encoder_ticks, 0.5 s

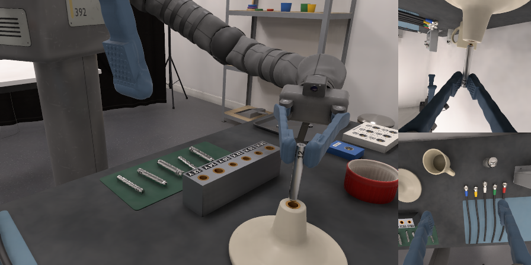R joints 90 -11 70 98 31 142 58, 449 -512 273, 0 0 -100, -37 -93 0, 124. L joints 60 0 -67 55 -62 52 -96, 592 -263 159, -4 -99 -15, 100 -4 0, 10. Camera 598 -641 325, -32 87 -37, 94 35 1
3072,1925,2841,3163,2404,3669,2708,124,2725,2053,1288,2672,1340,2635,951,10

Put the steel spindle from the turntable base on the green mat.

3072,1924,2840,3164,2404,3668,2708,124,2917,2196,1116,2876,1240,2811,1084,0
